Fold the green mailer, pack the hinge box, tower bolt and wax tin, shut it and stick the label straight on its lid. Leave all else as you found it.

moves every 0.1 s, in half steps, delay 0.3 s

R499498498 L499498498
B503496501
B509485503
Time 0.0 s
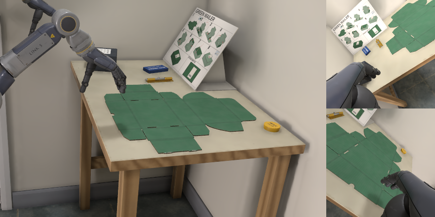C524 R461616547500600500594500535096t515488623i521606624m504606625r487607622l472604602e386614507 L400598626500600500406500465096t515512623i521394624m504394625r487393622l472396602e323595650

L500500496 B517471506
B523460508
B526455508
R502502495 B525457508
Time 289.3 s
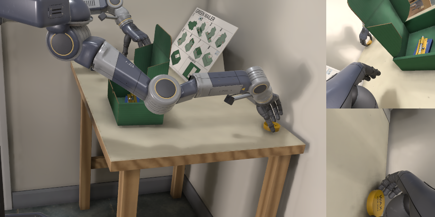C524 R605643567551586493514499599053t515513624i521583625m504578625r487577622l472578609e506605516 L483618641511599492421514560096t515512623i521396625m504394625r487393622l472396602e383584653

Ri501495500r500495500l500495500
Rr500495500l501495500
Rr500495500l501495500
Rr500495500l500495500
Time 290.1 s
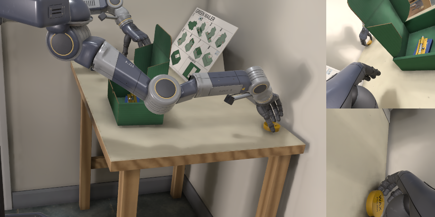C524 R605643567551586493514499599053t515512624i520580626m504579626r487565622l472565609e506605516 L483618641511599492421514560096t515512623i521396625m504394625r487393622l472396602e383584653

Rt501517498i500493499m500496499
Rt501523497i500489498m501494499
Ri500487498
Rt501521497i500485498m501492499r500499500l500500499
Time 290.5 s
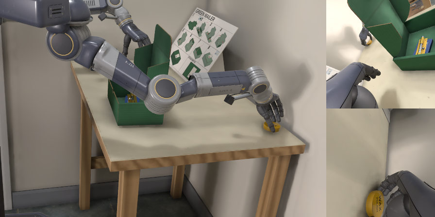C524 R605643567551586493514499599051t515513624i520580626m504578625r487566622l472567610e506605516 L483618641511599492421514560096t515512623i521396625m504394625r487393622l472396602e383584653

Rl500499500
hold
Rm500492498
hold
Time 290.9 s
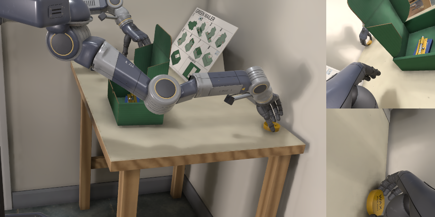C524 R605643567551586493514499599049t515516625i520580626m504578625r487572622l472574609e506605516 L483618641511599492421514560096t515512623i521396625m504394625r487393622l472396602e383584653

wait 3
R497496497
R494488496
R489476494
R482464492500502500500
R465462484500508500500
R448466473501516502500
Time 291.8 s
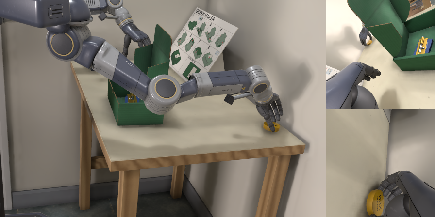C524 R604642566551586493514500599047t515516625i521580626m503575625r487572622l472574609e506605515 L483619641511599492421514560096t515512623i521396625m504394625r487393622l472396602e383584653

R431470461501526502500
R418470455501532504500
R412472453501532504500e454528443
R414472452501532504500
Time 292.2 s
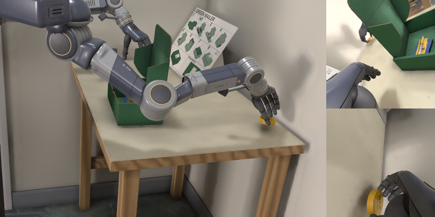C524 R596634561549586488523500597047t515516625i521580626m503575625r487572622l472574609e500609504 L483618641511599492421514560096t515512623i521396625m504394625r487393622l472396602e383584653

R417472454501532504500
R422474456501530504500t502520496m501496500
R438480464501524504500
R458486476500516504500
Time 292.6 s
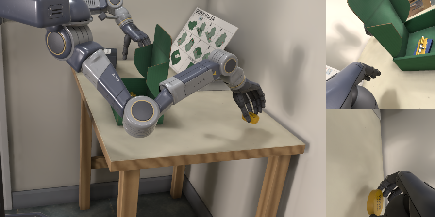C524 R577628550544587478547499588047t515516625i521580626m503575625r487572622l472574609e489616493 L483618641511599492421514560096t515512623i521396625m504394625r487393622l472396602e383584653

R480494488499508503500
hold
R497498499
hold
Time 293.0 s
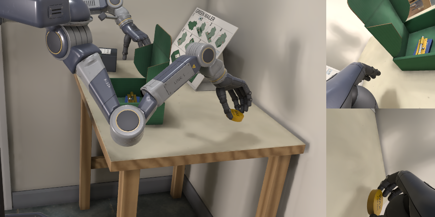C524 R565625543538588472560500580047t515516624i521580626m504576625r487572622l472574609e485619490 L483618641511599492421514560096t515512623i521396625m504394625r487393622l472396602e383584653

hold
hold
hold
hold
hold
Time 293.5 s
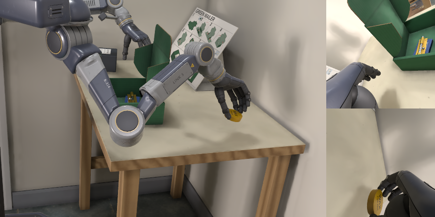C524 R565625543537588472560500580047t515516624i521580626m504576625r487572622l472574609e485619490 L483618641511599492421514560096t515512623i521396625m504394625r487393622l472396602e383584653

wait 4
R498498501
R497498503 L496498500
R498496505 L494498502 B500500498
R499496509500498500500 L493498505500498500500 B500501496
R500498511 L492500507 B499501495
R500498515500498500500e510492504 L490500508500498500500 B499501494
R499498518500496500500e510492503 L490498508500496500500 B499501493
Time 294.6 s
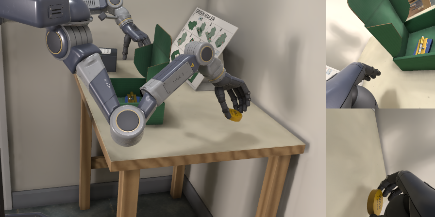C524 R565625544537588472560500580047t515516624i521580626m504576625r487572622l472574609e485618490 L483618641511599492421514560096t515512623i521396625m504394625r487393622l472396602e383584653

R500498522500496500500 L489498511500496500500 B499502491
R501498525500496500500 L486498514500496500500 B499502490
R501498530499496498500 L484498515500496500500 B499502489
R502498532501494497500 L485498517500494500500 B498502488
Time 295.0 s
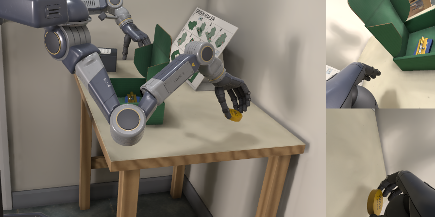C524 R565625544537588472560500580047t515516624i521580626m504576625r487572622l472574609e485617489 L483619641511599492421514559096t515512623i521396625m504394625r487393622l472396602e383584654

R503498533502494499500 L485498517500494500500 B498502486
R501496536500494500500 L481498518501494497500 B498503485
R503496540500494500500 L480498521499494498500 B498503484
R501498545500492500500t503520496i498484498m501495499 L480500525500494500500 B498503483
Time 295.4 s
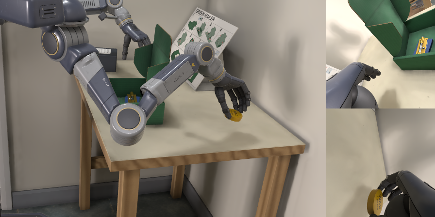C524 R565625544538588472560500580047t515516624i521580626m504576625r487572622l472574609e485616488 L483618641511599492421514559096t515512623i521396625m504394625r487393622l472396602e383585656

R503498546500492500500 L480500525500494500500 B498503482
R503498546500492500500e523488519 L480500525500492500500e480496510 B498503482
R504496548502492499500e523486519 L477498524500492500500 B497503481
R503498551502492499500 L476498527500492500500 B497504480
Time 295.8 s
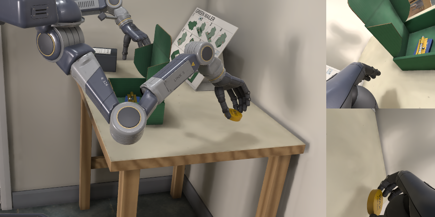C524 R565625544537588472560500580047t516516624i521580626m504575625r487572622l472574609e485615487 L483619641511599491421514559096t515512623i521396625m504394625r487393622l472396602e383586658

R504498552499492498500 L475498529500492500500 B497504479
R505496556499492498500 L475498529500492500500 B498504478
R504498559500490500500 L476500531500490500500 B498504478
R504498559500490500500 L476498531500490500500 B497504477
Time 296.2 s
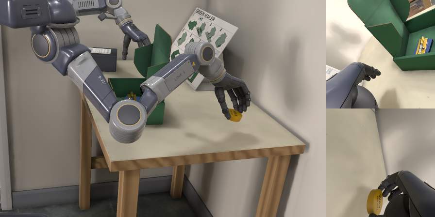C524 R565625544538588472560500580047t516516624i521580626m504575625r487572622l472574609e485612485 L483618641511599492421514560096t515512623i521396625m504394625r487393622l472396602e382586660

R504496559502490499500 L473498530500490500500 B497504477
R503496557502492499500t500520496 L471498531500492500500e472498511 B497504476
R504498559500492500500 L472498533500492500500 B497504476
R506498562499490498500e526482533 L473498535500490500500 B497504476
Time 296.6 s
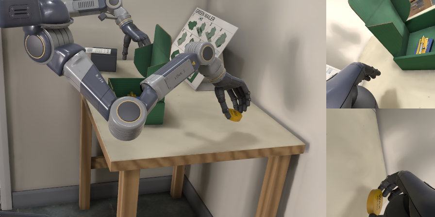C524 R565625544538588472560500580047t516516624i521580626m504575625r487572622l472574609e484610485 L483618641511599492421514559096t515512623i521396625m504394625r487393622l472396602e382587663

R506498562499490498500 L472500533500490500500 B497504476
R505498561500490500500 L472500533500490500500 B497504476
R503498561502490499500 L474498532500490500500 B497505476
R504496563502490499500 L475498534500490500500 B497505476
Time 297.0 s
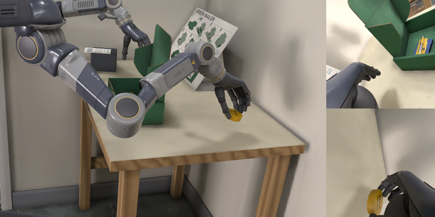C524 R565625544538588471560500580047t516517624i521580626m504576625r487572622l472574609e483607484 L483619641511599492421514559096t515512623i521396625m504394625r487393622l472396602e382587665

R506496562500490500500 L473498535500490500500 B497504476
R505498561500490500500 L472498533500490500500e474496510 B497504477
R504498559500490500500 L475498529500492500500e471496509 B497504477
R503496557499490498500 L476498531500492500500e475500508 B497504477
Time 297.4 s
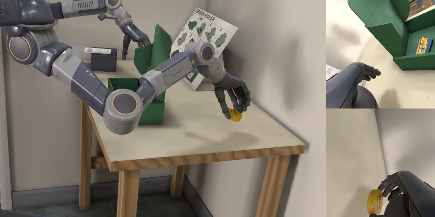C524 R565625544537588472560500580047t515517624i521580626m504576625r487572622l472574609e481605484 L482618642511599492420514559096t515512623i521396625m504394625r487393622l472396602e383588667

R505498556501490497500 L476500531500492500500e475502508 B497504477
R504500554502492499500 L475500529500492500500 B497504478
R504496554500492500500 L477498529500492500500 B498504479
R504496552500492500500 L476498527500492500500 B498504480
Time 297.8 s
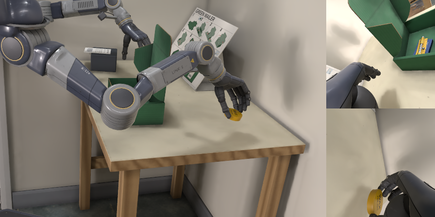C524 R565625544538588472560500580047t515517624i521580626m504576625r487572622l472574609e479603485 L483618641511599491421514559096t515512623i521396625m504394625r487393622l472396602e383588670

R505498550500492500500 L478500526500492500500 B498503480
R504498548500492500500 L478500526500492500500 B497503481
R503498544501492497500e514486531 L479498523500492500500 B497503482
R502498542501494497500 L481498523500492500500 B498503483
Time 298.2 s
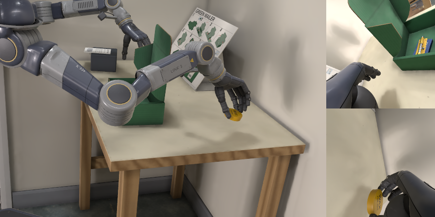C524 R565625544537588472560501580047t515517624i521580626m504576625r487572622l472574609e477601487 L483618641511599491421514559096t515512623i521396625m504394625r487393622l472396602e383589672

R502498538500494500500 L483498522500494500500 B498503484
R502500538500494500500 L485500521500494500500 B498503485
R501498536500494500500 L484500519 B499503487
R501496530500494500500 L485498517502496499500e487492505 B499502488
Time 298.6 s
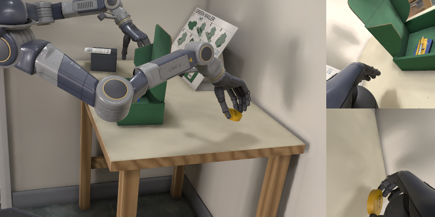C524 R565625544538588472560500580047t515517624i521580626m504576625r487572622l472574609e475598488 L482618641511599491421514559096t515512623i521396625m504394625r487393622l472396602e383589673

R503498529 L488498513500494500500 B498502488
R503498523502496499500 L487498512 B498502489
R499496520 L488498509500496500500 B499501491
R499498520500496500500 L491498510 B499501493
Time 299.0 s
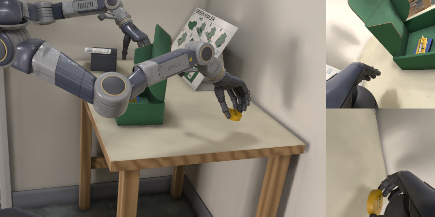C524 R565625544537588471560500580047t515517624i521580626m504576625r487572622l472574609e473597489 L483619642511599492421514559096t515512623i521396625m504394625r487393622l472396602e383589674

R502500516 L493500509500498500500 B499501494
R500500511500498500500 L494500507500498500500 B500501495
R497496508t500520496 L493498503 B500501496
R500498504 L496498501
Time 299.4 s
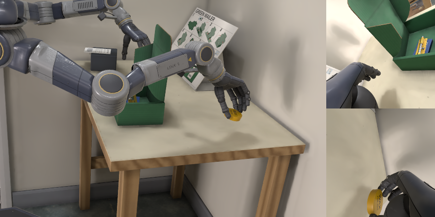C524 R565625544537588472560500580047t515517624i521580626m504576625r487572622l472574609e472596490 L482618641511599491421514559096t515512623i521396625m504394625r487393622l472396602e383589674

hold
hold
R497498499
hold
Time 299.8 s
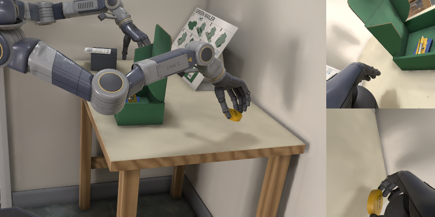C524 R565625544537588472560500580047t514517624i521580626m504576625r487572622l472574609e472596491 L483618642511599491421514560096t515512623i521396625m504394625r487393622l472396602e383589675

hold
R478496489
R455492479
R429490464499500498500
R408488453499502498500
R396488449e456534427
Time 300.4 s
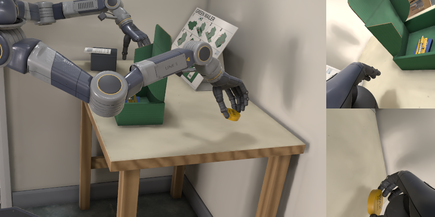C524 R560624542538588472560500580047t514517624i521580626m504576625r487572622l472574609e470598486 L483619642511599491421514560096t515512623i521396625m504394625r487393622l472396602e383589675

R393488452498504501500e454528434
R389490460499510503500e456528449
R387490470501516504500e461526462
R385490477502518506500e467522472
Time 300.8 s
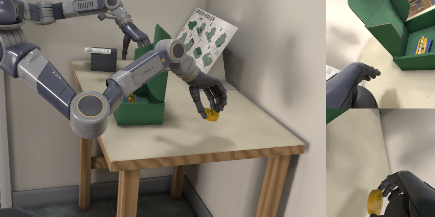C524 R539621532539588471561499579047t514517624i521580626m504576625r487572622l472574609e460606470 L482618641511599491421514560096t515512623i521396625m504394625r487393622l472396602e383589675

R383492482503520507500e474520483
R386494494502524506500e486516497
R387494508501526504500e503510514
R391496529501526502500e527500536
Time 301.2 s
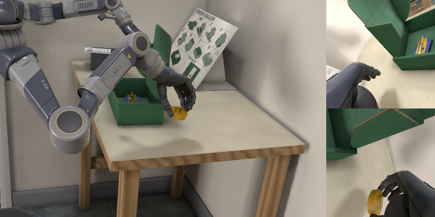C524 R513620527532589468571499570047t514517624i521580626m504576625r487572622l472574609e451612463 L482618641511599491421514560096t515512623i521396625m504394625r487393622l472396602e384589675

R396498546499524503500e554478554
R414498565496518501500t502519496e575444569
R433498581496512500500e589394577
R450498591495508498500e585366593
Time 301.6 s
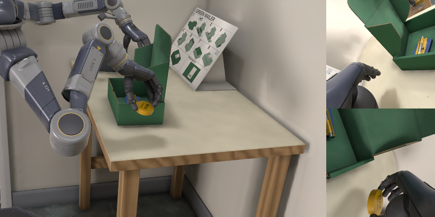C524 R487619534524590463584499554047t514517624i521580626m504576625r487572622l472574609e456612469 L482618641511599492421514560096t515512623i521396625m504394625r487393622l472396602e384589675

R465500596492506497500e565376614
R494504593492504497500e540400600
R526506580495504498500e518416577
R538506558497504497500e507434549
